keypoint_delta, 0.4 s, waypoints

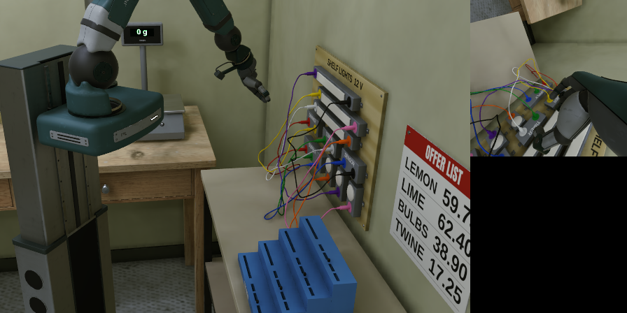R 106 500 1543, 66 72 -24, -5 35 93, 39, tips 14 10 115, 15 84 117, 6 43 74. Base. Camera 854, 1 41 91, 100 -2 0

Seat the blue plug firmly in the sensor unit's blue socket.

R458457504496510503497505514t501500500i500500500m500500500 B500500500
